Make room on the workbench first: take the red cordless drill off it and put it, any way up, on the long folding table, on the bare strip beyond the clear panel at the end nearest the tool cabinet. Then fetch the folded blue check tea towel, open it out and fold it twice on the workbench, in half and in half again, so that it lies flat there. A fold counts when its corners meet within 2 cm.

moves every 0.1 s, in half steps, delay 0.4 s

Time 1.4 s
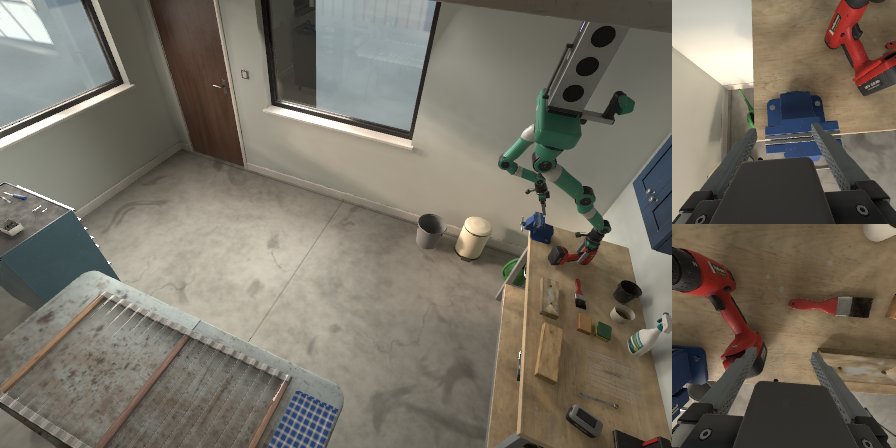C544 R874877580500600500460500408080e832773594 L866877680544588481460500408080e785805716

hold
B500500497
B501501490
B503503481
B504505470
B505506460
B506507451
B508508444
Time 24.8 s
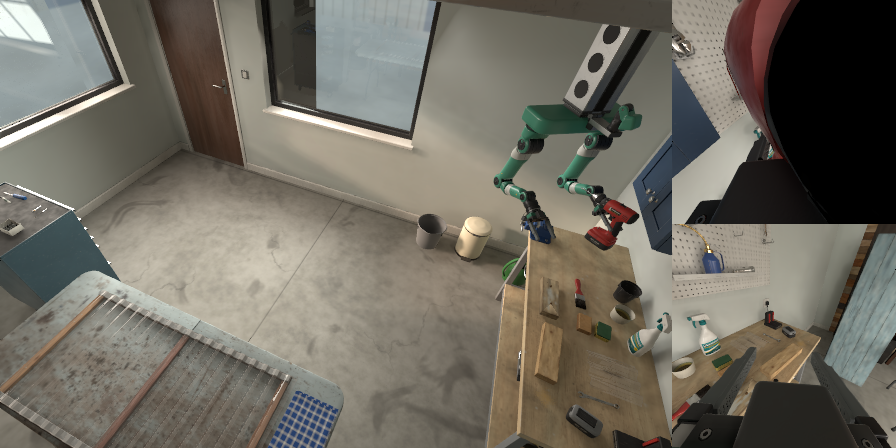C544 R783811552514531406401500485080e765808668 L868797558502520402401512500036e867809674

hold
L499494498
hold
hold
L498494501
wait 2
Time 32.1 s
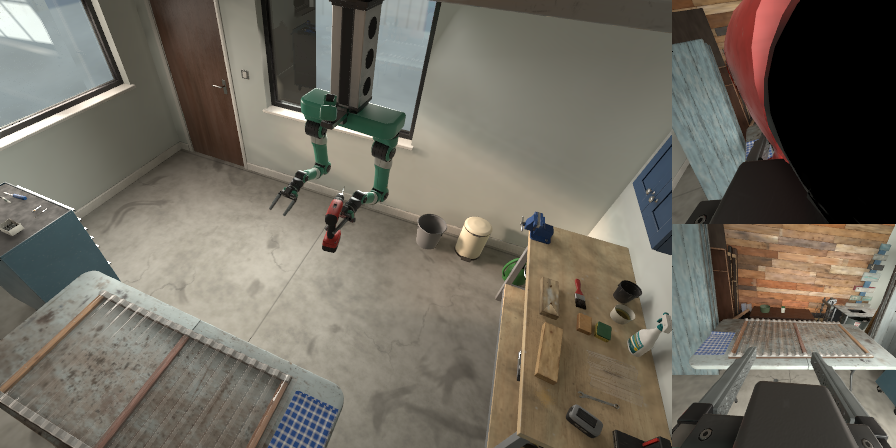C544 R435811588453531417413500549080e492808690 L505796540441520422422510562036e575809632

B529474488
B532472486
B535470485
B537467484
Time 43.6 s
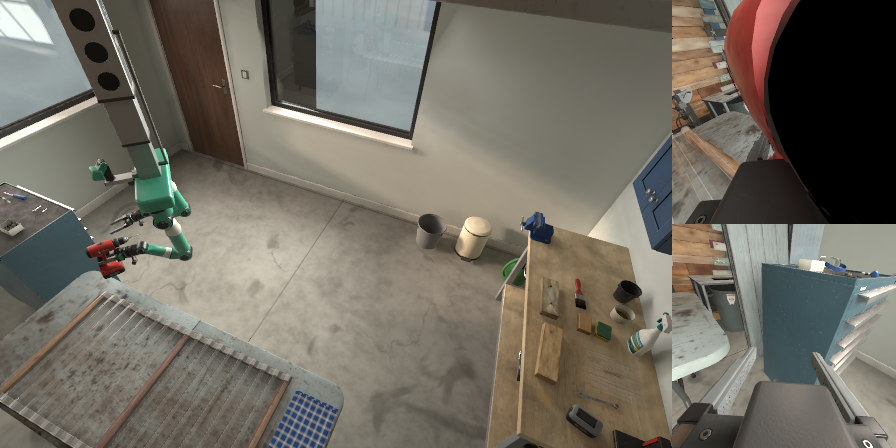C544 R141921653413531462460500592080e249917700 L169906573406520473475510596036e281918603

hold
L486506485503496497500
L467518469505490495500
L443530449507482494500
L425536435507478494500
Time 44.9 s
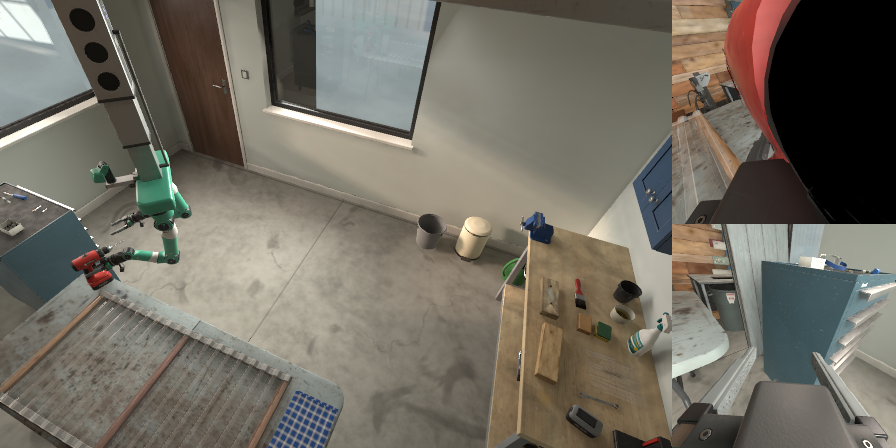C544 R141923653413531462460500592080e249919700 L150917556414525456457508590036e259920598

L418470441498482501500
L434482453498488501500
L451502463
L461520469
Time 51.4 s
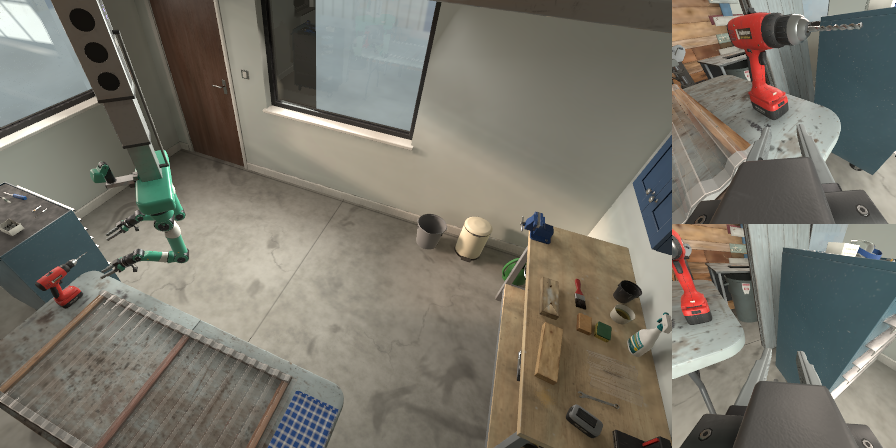C544 R138927638420539454450500586036e238921696 L166929568412538471469501595036e278921603

hold
hold
B498502500
B494506500
B490510500
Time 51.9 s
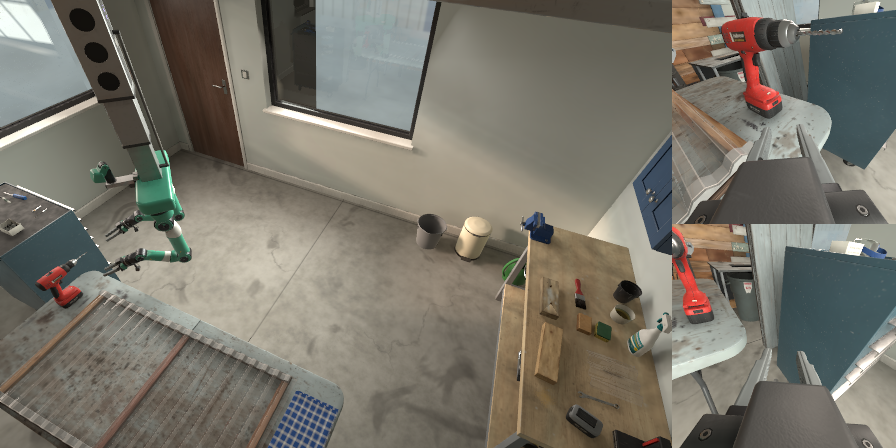C544 R138928638421539453449500586036e237921695 L168929569411538474472501596036e279921603

B487513500
B484516500
B481520500
B477523500
B474526500
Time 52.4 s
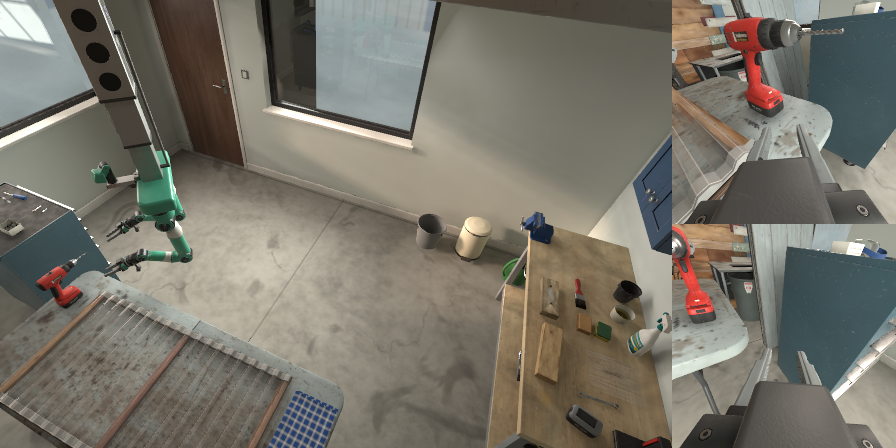C544 R141927637421539453449500586036e240921694 L170929568411538473472501596036e282921602

B471529499
B468532499
B465535500
B463538500
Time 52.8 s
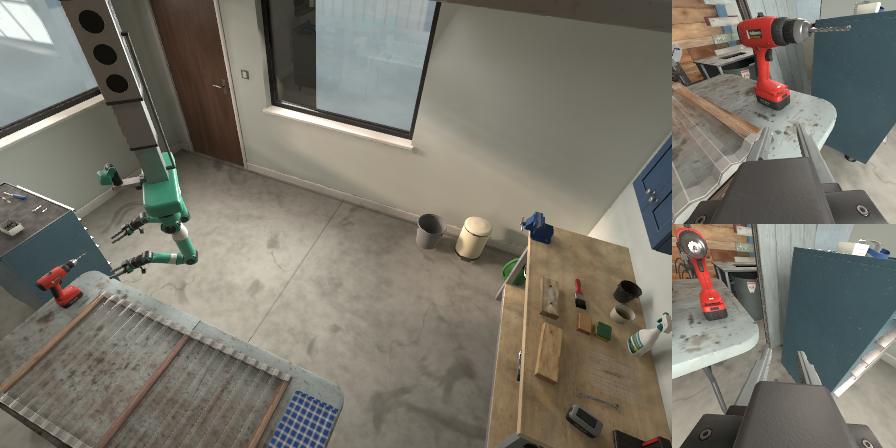C544 R153927632421539453449500586036e254921689 L182929563411538473472501596036e295921597

B460540500
B458542500
B456544500
B454547499
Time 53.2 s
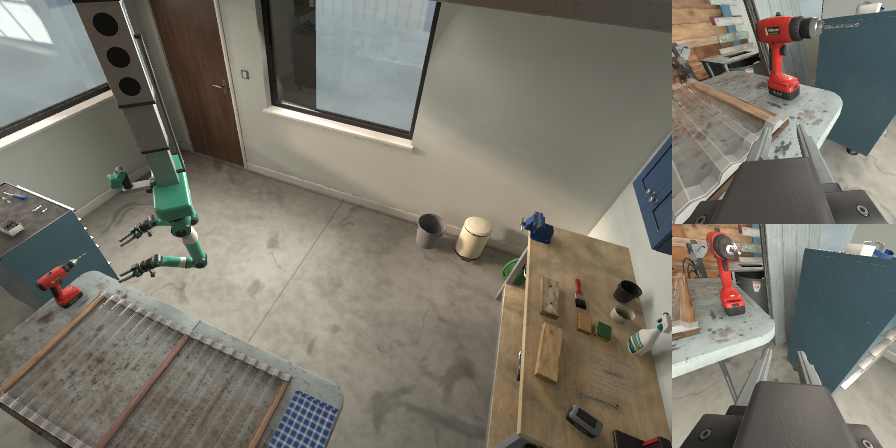C544 R171928625421539453449500586036e273921681 L200929557411538474472501596036e314921589

B451549499
B450550500
B449552500
B448553500
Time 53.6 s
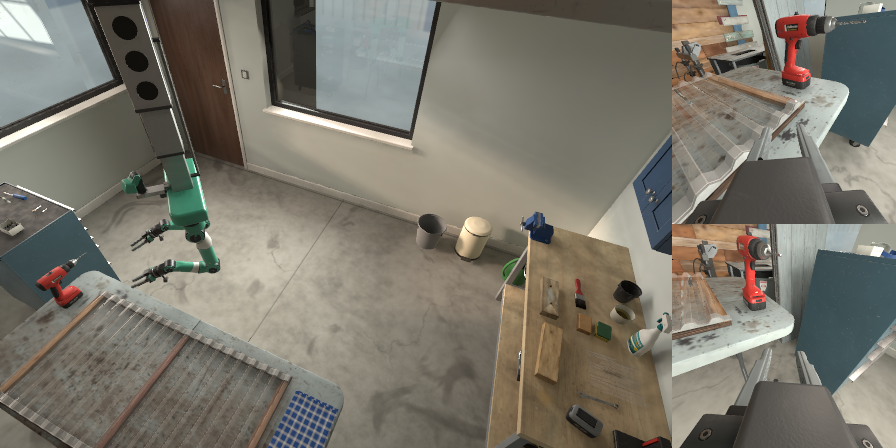C544 R191928617421539453449500586036e290921674 L220929549411538474472501596036e332921582

B446554499
B445555499
B445555500
B445555500
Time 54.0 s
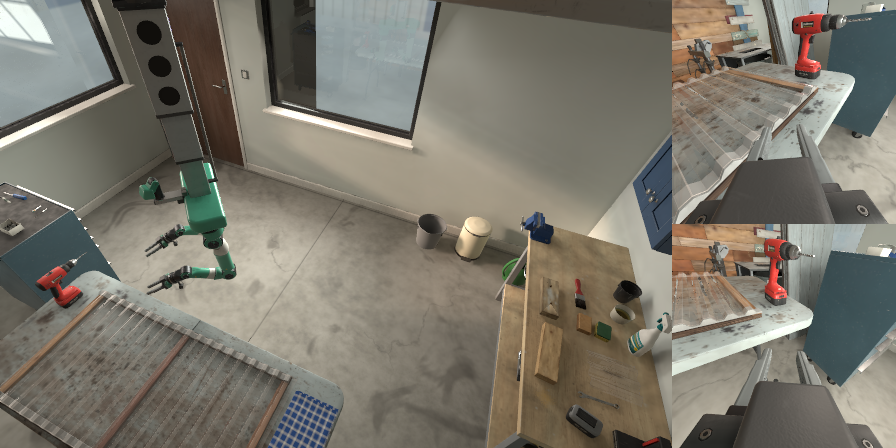C544 R218928606421539454449500586036e318921664 L248929538411538474472501596036e359921571

B444556500
B444556499
B445556499
B446555500
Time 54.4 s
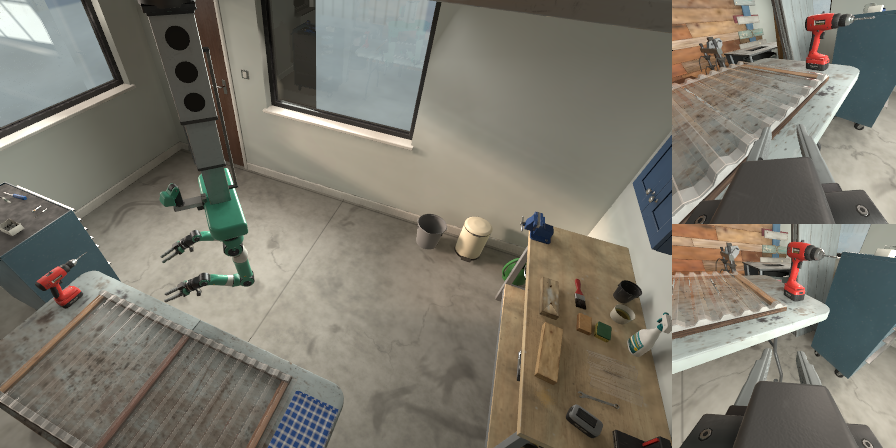C544 R248928594421539454450500586036e347921652 L277929526411538474472501596036e389921559

B446554500
B447553500
B448552499
B449551500
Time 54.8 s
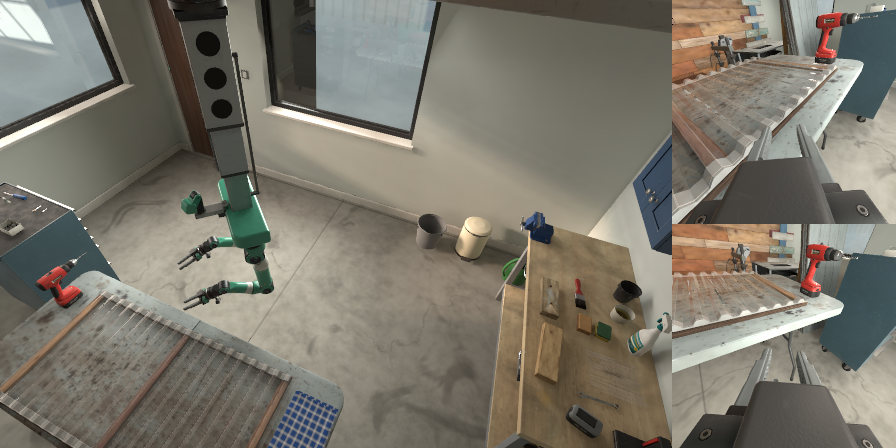C544 R279928582421539454450500586036e378921639 L308929514411538474472501596036e419921547

B451549500
B453548500
B455546499
B457543499
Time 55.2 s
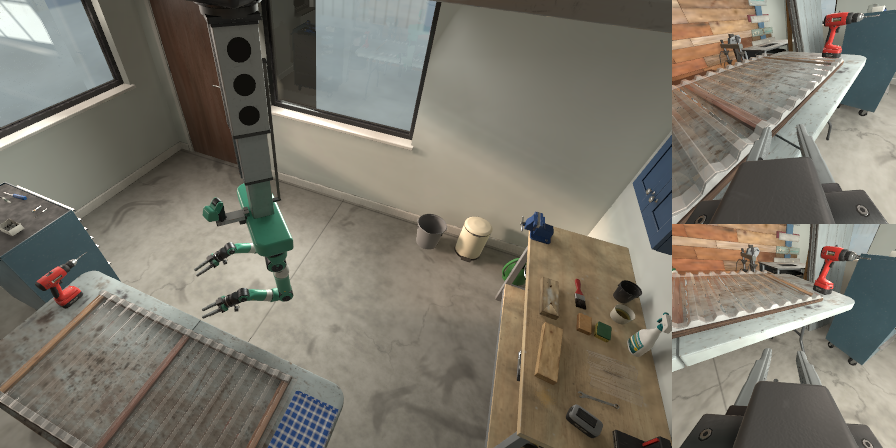C544 R311928569420539454450500586036e414921625 L340929501411538474472501596036e455921532

B459541500
B462539500
B464536500
B467533500
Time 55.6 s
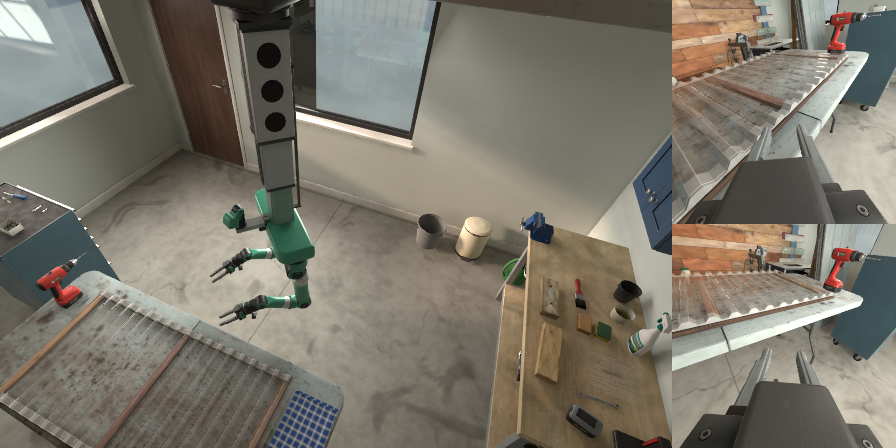C544 R337928559420539454450500587036e439921615 L366929490411538474472501596036e480921522

B470530500
B473527499
B476524499
B479521500
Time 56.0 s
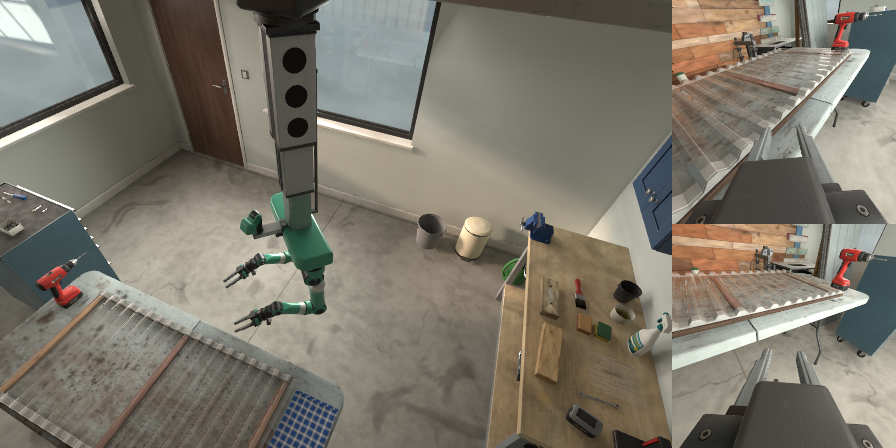C544 R355928551420539454450500587036e455921608 L384929483411538474472501596036e495921516

B483518500
B486514500
B489510500
B493507500
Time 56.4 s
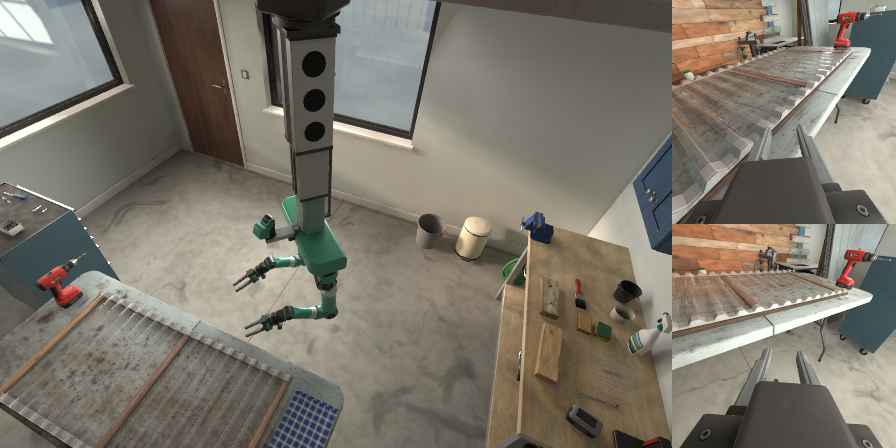C544 R372928545420539454450500587036e473921601 L401929476411538474473501596036e513921508

B496504500
B498504503
B496509512
B492518525
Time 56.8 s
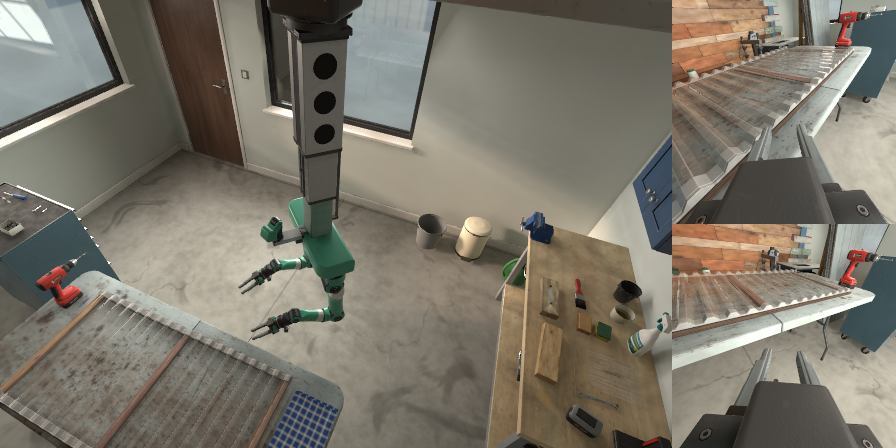C544 R378928542420539454450500587036e478921599 L408929473411538474473501596036e519921506

B486528537
L505500497500500500500 B481537548
B477544558
L504500499 B474550567
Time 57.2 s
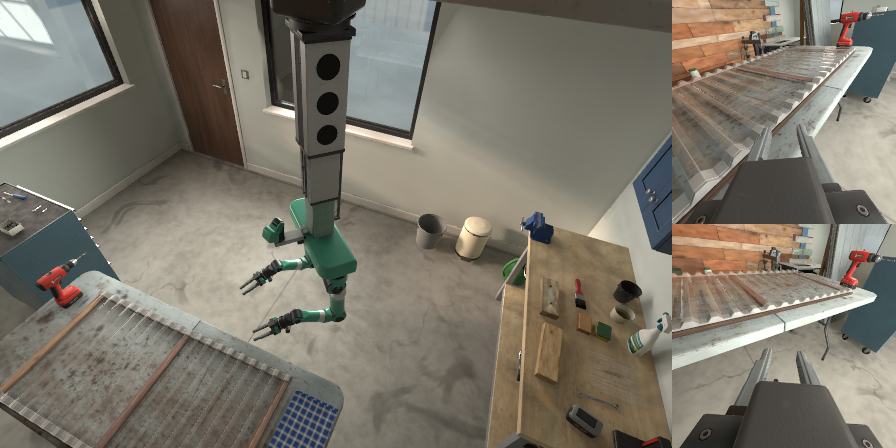C544 R380927540421539453449500586036e480921597 L410929472411538473471501596036e522921505

B472554574
B470557578
B468559581
B468560581
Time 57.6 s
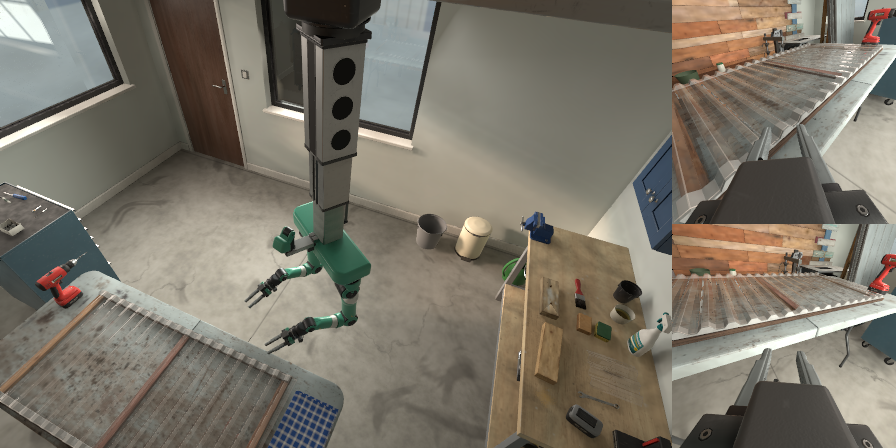C544 R398927510429539441436500577036e489921581 L438929448416538460457501590036e546921498

B468559580
B470556576
B472552571
B476546563
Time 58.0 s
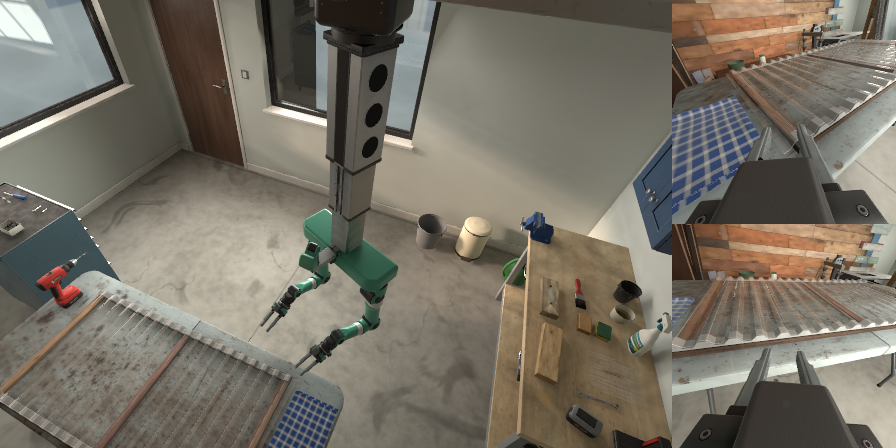C544 R426927478442539429422500563036e499921567 L478929424426537444440501580036e571921495

B480540554
B484532544
B488524533
B493515520
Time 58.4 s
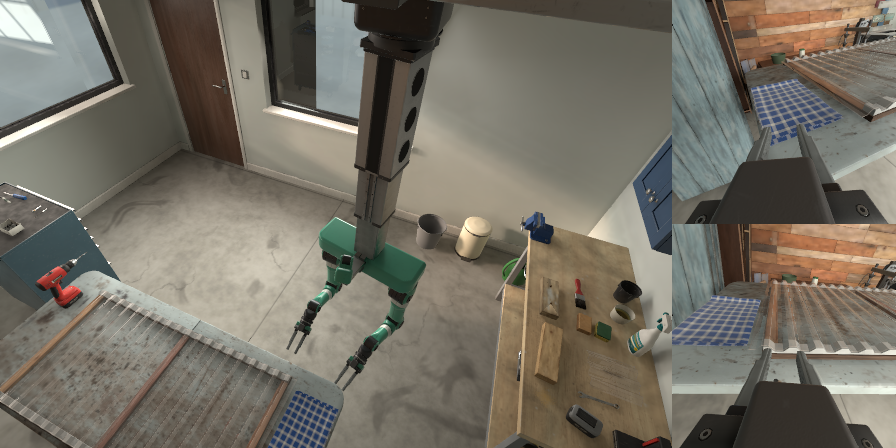C544 R466928449459539418410500544036e517921552 L528929408440538429424501565036e602921497

hold
hold
hold
hold
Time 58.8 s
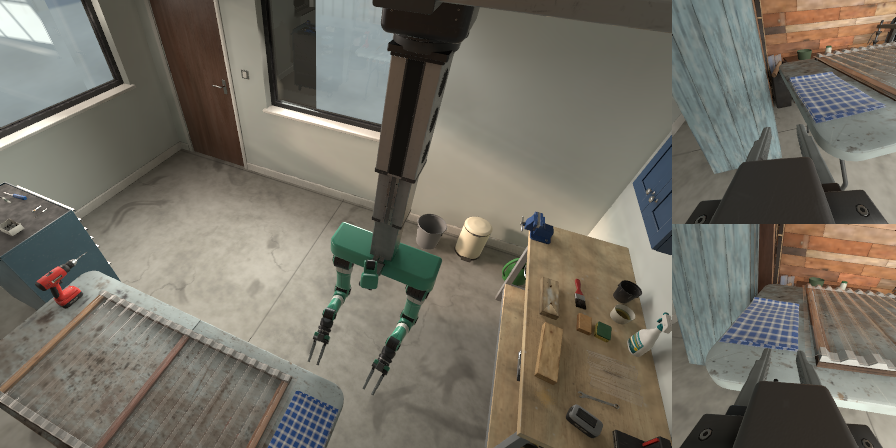C544 R492928436471539413405500532036e529921545 L560929404450538422416501554036e621921502

hold
hold
hold
R502512483501502498500 L496506491502500499500
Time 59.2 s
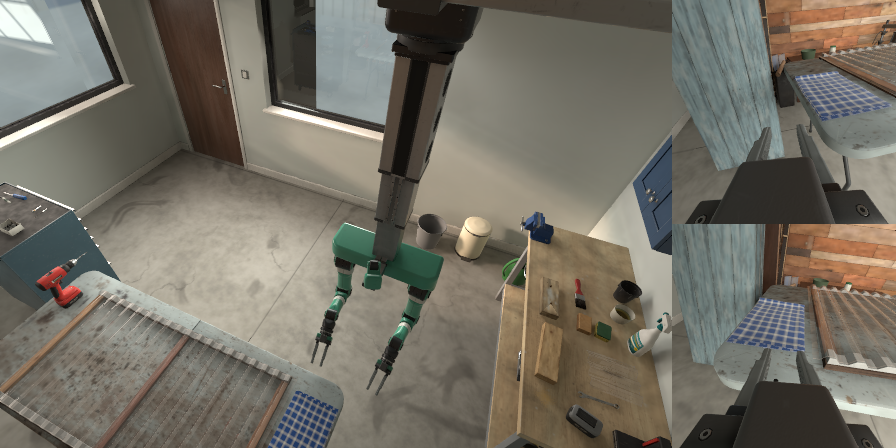C544 R494927435472539412405500531036e530921544 L562929404451537421415501553036e623921503

R507526463505502497500 L491512480503500497500
R512542435509504494500 L482522463505500497500
R519552414513506493500 L477528452507500496500
R532554399513508493500 L473532443509500496500
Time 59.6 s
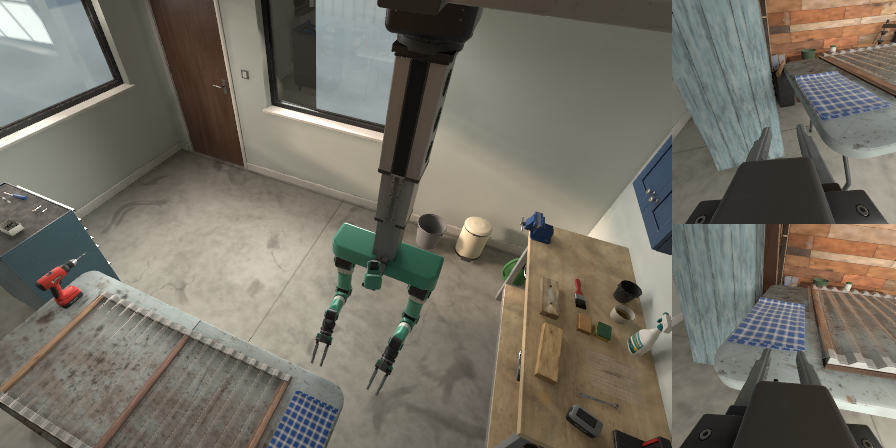C544 R494928435472539412405500531036e530921544 L562929404451538421415501553036e622921502

R542552392513508495500 L474532439509500496500
R554542389511508495500 L473528435511500493500
R565532390510508497500 L473526437511500493500
R573518398508506498500 L474522441511500493500
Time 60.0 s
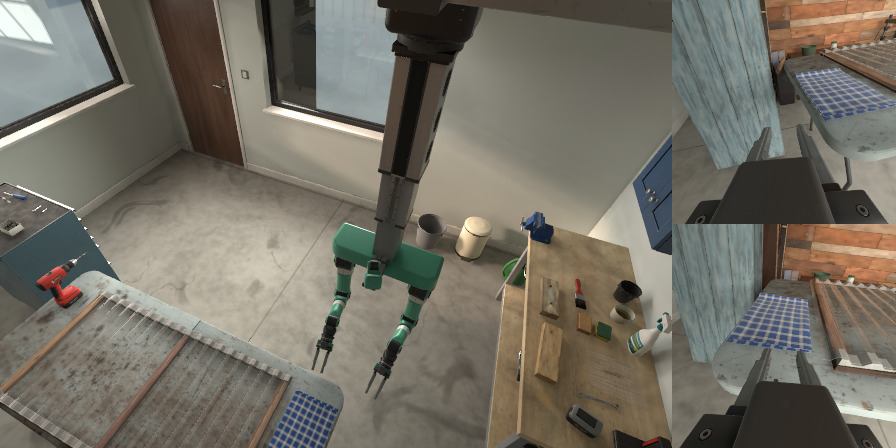C544 R496933426471543415405501533036e528922536 L560932399452540422415501553036e620922498

R575508408506506500500 L475518444509500496500
R566500427 L482514455507500496500
R552496447 L487510466505500497500
R532496471
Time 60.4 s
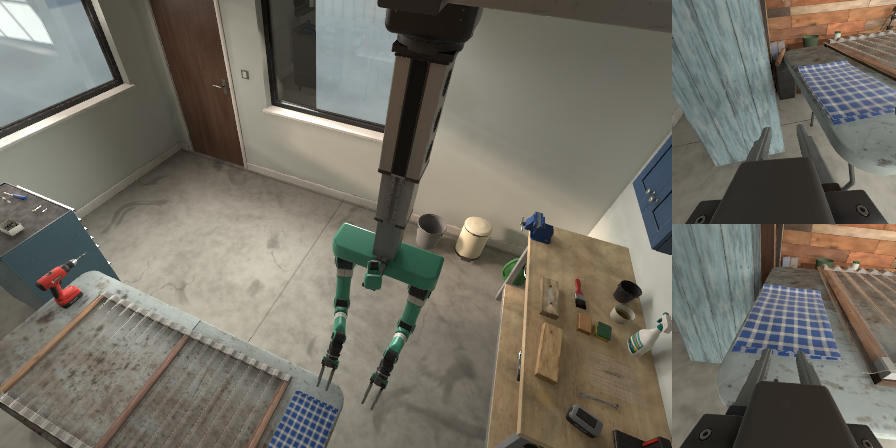C544 R503941408468550419407502537036e527919518 L555937389453546424415500553036e614921487

R515498488500500500500
L498500499502500499500
hold
hold
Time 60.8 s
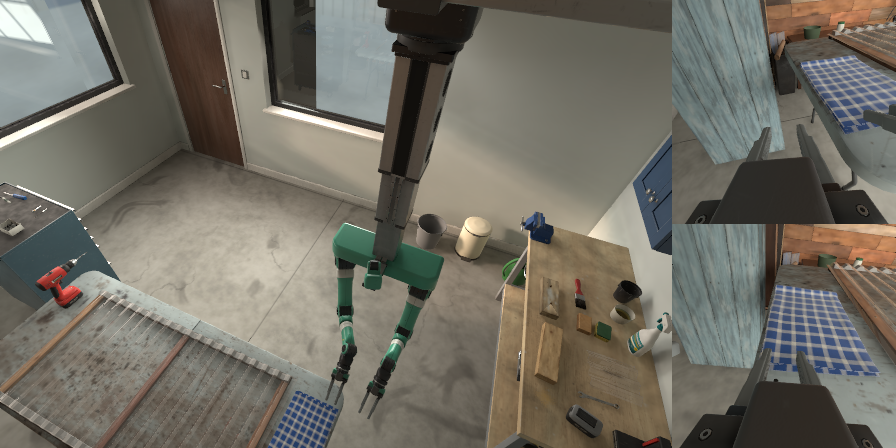C544 R514942395466552421408500540036e531913504 L552939380455550427415500553036e609919478

L500500500
hold
hold
L501500502
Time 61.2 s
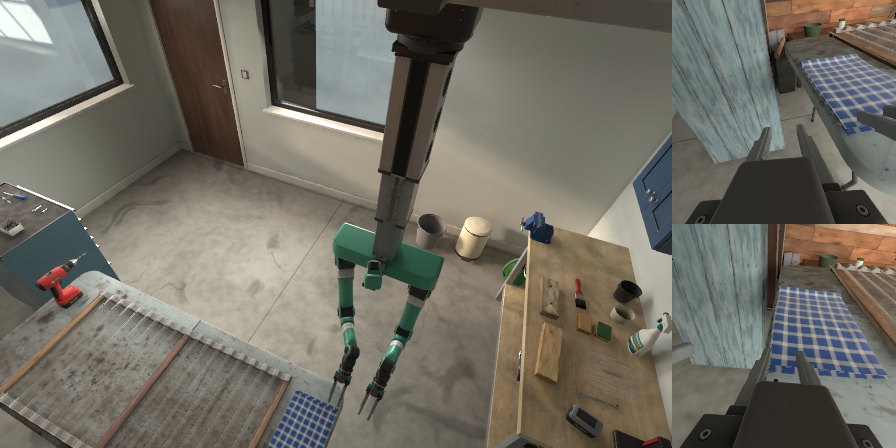C544 R516941394466552422408500540036e532912502 L551939380455551427415500553036e608918477

R498500501
hold
hold
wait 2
R496512491508500498500
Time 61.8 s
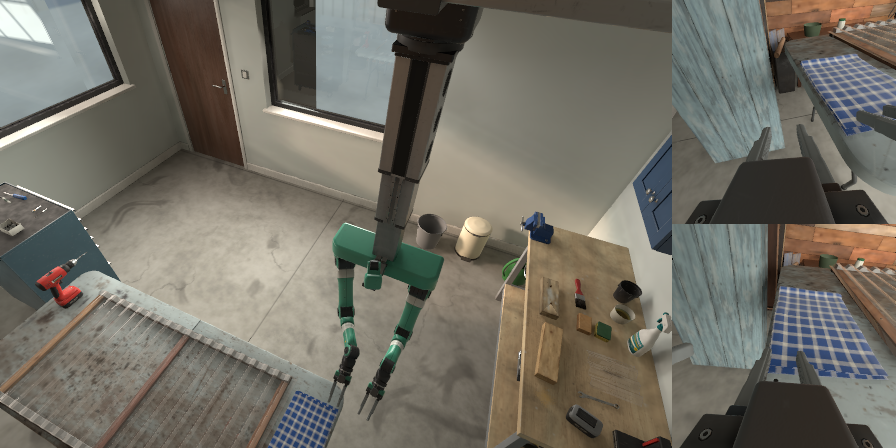C544 R516941393466552421408500540036e532913503 L551939380455552427415500553036e608918477

R491524480513500495500
R486534469521500493500
R483538465522500490500
R487540472519500493500
R492538484511500495500
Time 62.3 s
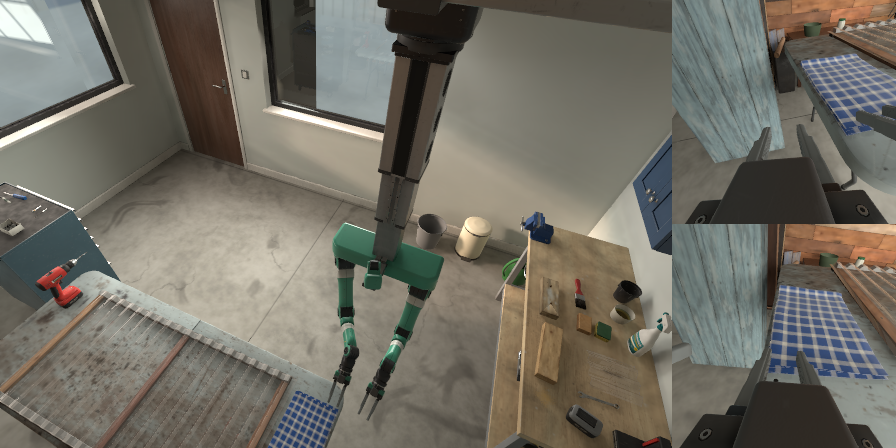C544 R516943392466554423408500540036e532911500 L551939380455552427415500553036e608918477

R496526493505500497500
hold
R500504500
hold
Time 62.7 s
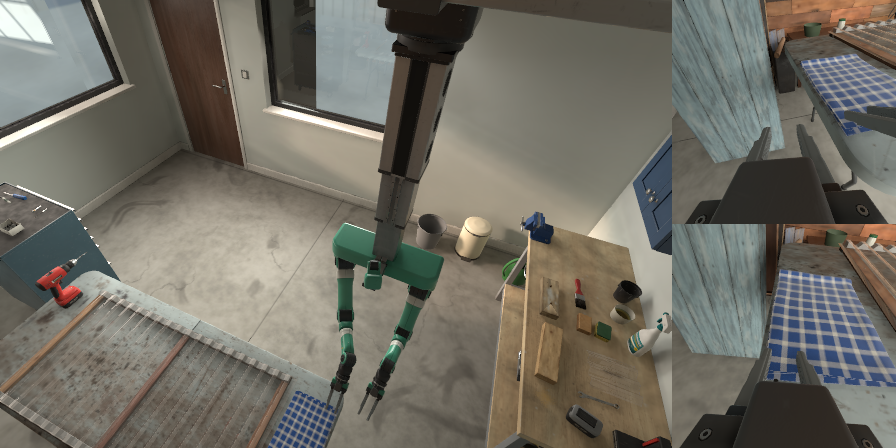C544 R513948388468563429408500540036e531907493 L551939380455552427415500553036e608918477

hold
hold
hold
R499500498
hold
